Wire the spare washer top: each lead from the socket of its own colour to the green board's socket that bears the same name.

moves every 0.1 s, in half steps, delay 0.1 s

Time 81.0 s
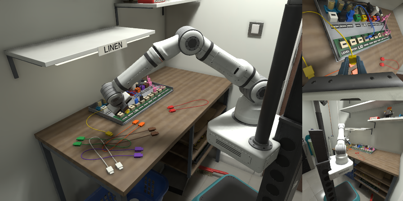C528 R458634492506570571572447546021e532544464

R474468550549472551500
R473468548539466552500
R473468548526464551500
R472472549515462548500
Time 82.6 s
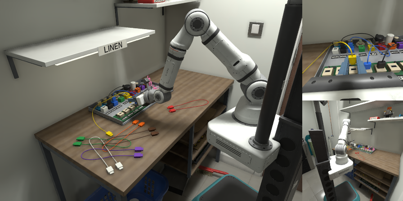C528 R463638524425535556560500580021e542532486

hold
hold
R503508497502500501500
R507516494503500503500
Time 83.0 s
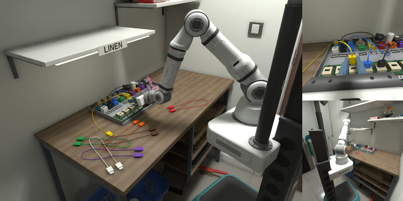C528 R463639523425535556560500580021e542532486

R505518495
R502516499
R500514500
R500514500
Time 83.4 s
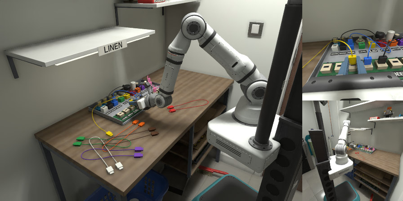C528 R463642523424533556560500580021e539535486

R500516500
R500520500
R500526500
R500530500
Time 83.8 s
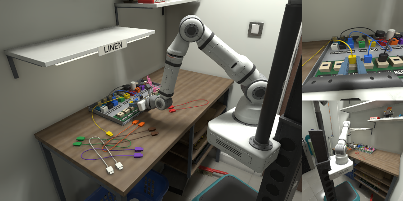C528 R464645523424532557560500580021e537538486

R500524500
R500522500
R500508500
R500496500
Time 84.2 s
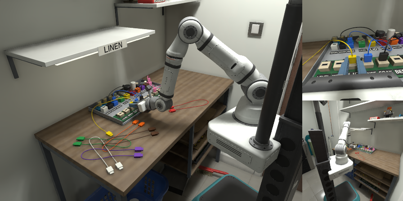C528 R464645523424530557560501580021e536539486

R500494500
R500492500
hold
hold
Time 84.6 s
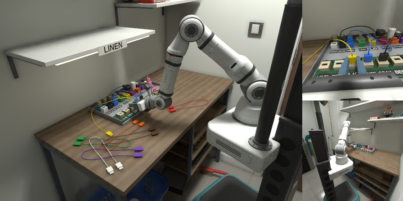C528 R463645523425534556560500580021e538537486

R502492499501502502510
hold
hold
hold
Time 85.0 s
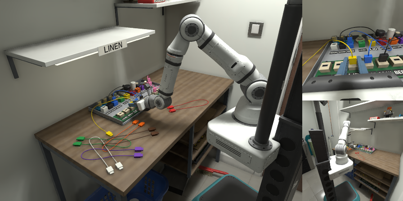C528 R464643523425534557561501580031e538536486

hold
R500502500
R507496494500498500500
R519486485
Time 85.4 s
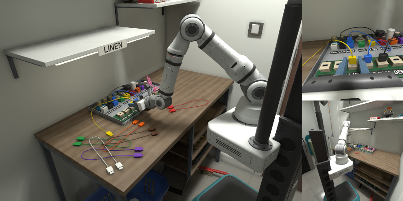C528 R464643522425534556560500580031e538536486

R533472475501496498500
R545460467501494498500
R538440471501494502500
R519414487501498510500
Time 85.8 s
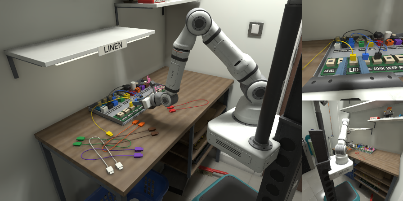C528 R472635516423533554557500582031e547527482

R492418508500502516500
R467448531502506514500
R454478537501506510500
R460488527500504508500
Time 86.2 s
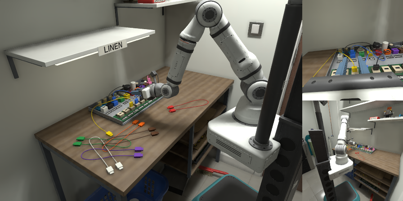C528 R468623520421526556559504581031e553523483

R477490514502502506500
R491494504
R498498501501500502500
hold
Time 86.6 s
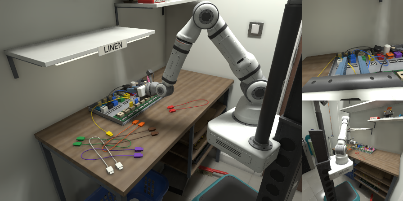C528 R463621523421523557560506580031e551524484

hold
B498500503
B493500510
B485500523
R501498496 B476499539
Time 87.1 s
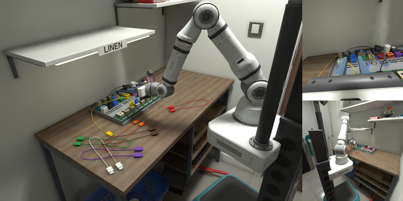C528 R464621520421523556559506580031e553524481

R500498494 B468500553
B462499567
R501500496 B457499582
B452498595
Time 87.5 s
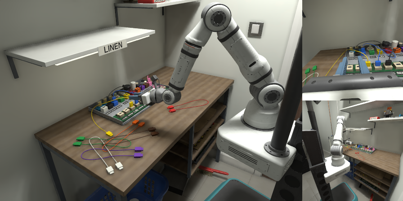C528 R470621492415523548550506586031e562525461

B448497605
R501498498500498500500 B446497613
B446497619
B447495624
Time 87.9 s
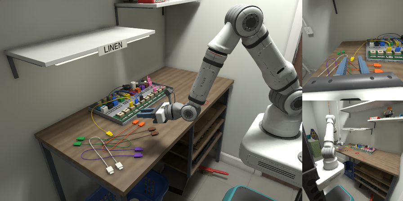C528 R481621452408523533535506593031e576525439

R502498499 B448493624
B451494619
B454492610
B458491598
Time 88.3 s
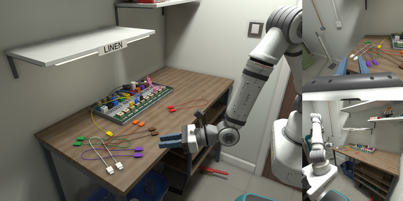C528 R507622394403523507508506599031e605525405

R503496505 B466494585
B471491564
R500500508 B476489540
R501494510 B485491522
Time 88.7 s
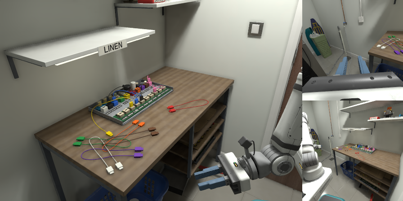C528 R529622359403523489490506599031e619525391

B493490508
R497500505500502500500 B501489504
B509489513
B516490528
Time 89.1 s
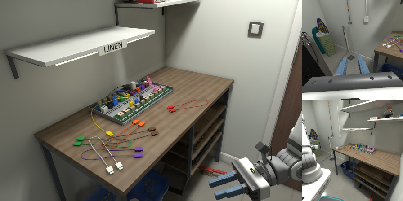C528 R533621354404523486487506599031e621524388

R498502499 B523491548
B530493569
R503500495 B537495587
R501502496500498500500 B542497602
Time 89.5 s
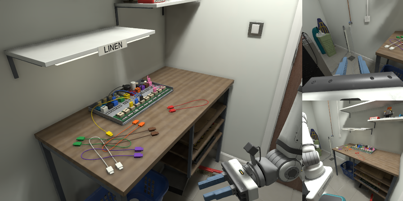C528 R525621348405523481482506598031e611525385

R501500498 B547500613
B552504621
R501500496 B556507625
B556508623
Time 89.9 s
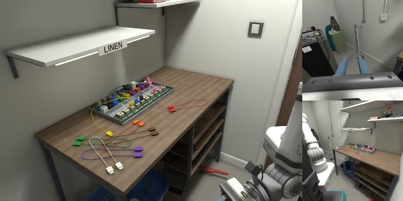C528 R524621321410523463463506593031e601524373

B555510618
B558515604
R493510489 B552513586
R495500505 B542509571
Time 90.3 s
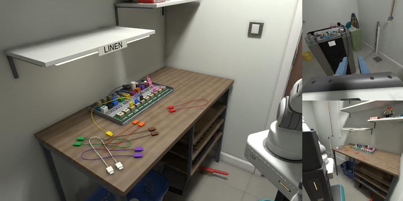C528 R534622282424523440439506579031e595525356

B536514549
R496508493 B529516530
R496502501 B521515524
B515517512
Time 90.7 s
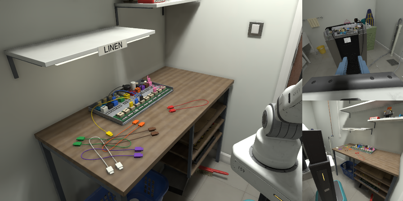C528 R545621263436523427426506567031e591525346

R498502499500502500500 B507519501
B503519490
R501496504500500500500 B506519480
B514518466
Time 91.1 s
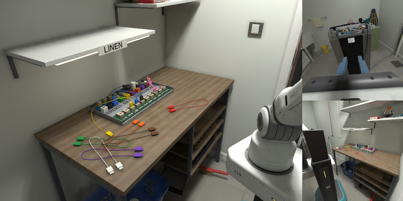C528 R545621260437523426425506566031e590525344

R495504497 B522517448
R494500502 B529516426
B535513409
R496500501 B540511395
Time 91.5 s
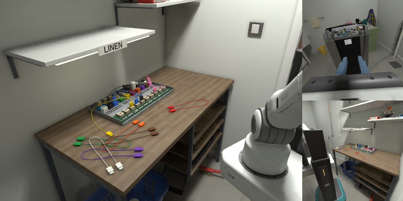C528 R526621258433523429429506570031e572524339

R496502501 B543509385
B545506378
R498500501500502500500 B546502374
B544500374
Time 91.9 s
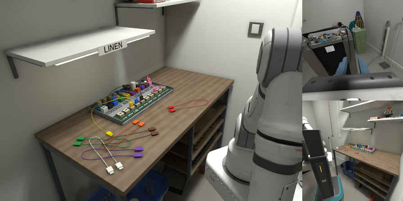C528 R482621265422523442442506581031e541524336

R500500500 B540497380
B536493396
B530491414
R504498499 B523488436
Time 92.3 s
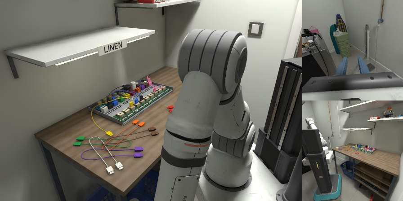C528 R436621287410523464464506593031e512525342

R506498498500498500500 B516485465
R506498498 B508482490
R507498494
R505498497
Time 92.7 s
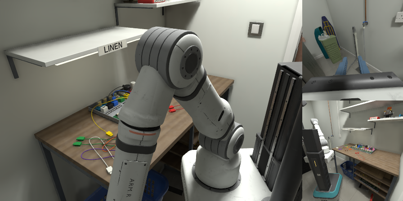C528 R421621299407523472473506596031e505524345

hold
hold
hold
hold
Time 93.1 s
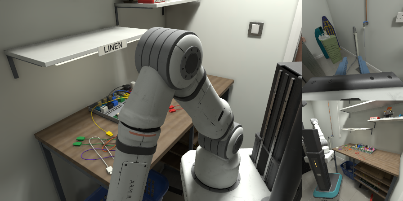C528 R421621299407523472473506596031e505524345

hold
R493500520500504500500 B500500500
R485504543501508498500
R474520567501516496500
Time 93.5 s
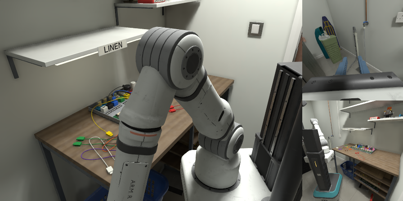C528 R420621301406523474475506597031e504524346

R469538585501524496500
R465554602501538496500
R462562614497550495500
R463564619493560498500
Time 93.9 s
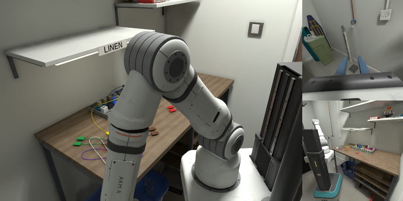C528 R413630321404527495497507600031e495530346

R468566620490566501500
R480568619488572503500
R496562617487576506500
R512542615486578508500
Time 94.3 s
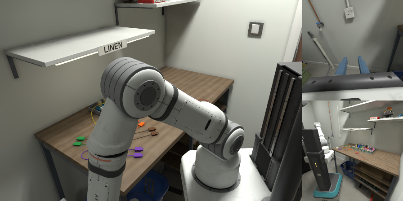C528 R408645347412528539544515589031e483543342

R525520611486578510500
R530506606485576512500
R530500598485576514500
R526498592485576514500
